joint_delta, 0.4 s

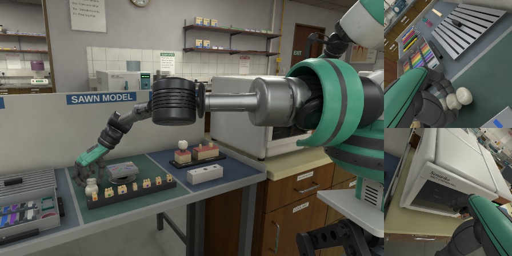R joints 118 34 -76 120 -97 101 -96, 392 -30 333, 0 0 -100, 100 0 0, 96, tips 15 -12 123, 21 106 124, 4 106 125, -13 107 122, -28 104 102. L joints 32 92 -48 69 61 -69 95, 321 771 33, 1 -1 -100, 27 -96 1, 30, tips 15 -24 125, 24 -68 126, 6 -68 125, -10 -43 56, -22 -42 51. Torso joints 275. Base. Camera -468 551 411, 96 -14 -24, -14 -99 2

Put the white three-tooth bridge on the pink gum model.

L488567469552548586429536t500520500i499478499m500478500r500502505l501503507 B500500500
